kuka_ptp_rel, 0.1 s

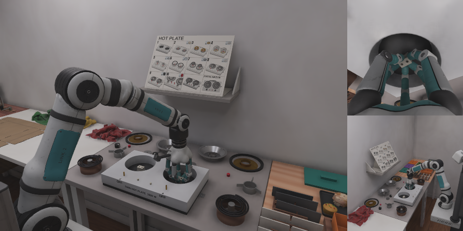R joints 20 18 104 -3 57 -17, 549 -198 39, 0 -3 -100, 100 -1 0, 15, tips 0 -16 146, 20 -6 146, 9 12 145, -9 12 146, -20 -7 146. Torso joints 547. Base. Camera -206 -556 609, 84 43 -33, 45 -89 -1

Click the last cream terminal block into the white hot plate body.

PTP_REL {A1 0.01, A2 0.36, A3 0.15, A4 -0.02, A5 -0.49, A6 0.02}
GRIP(0.0)
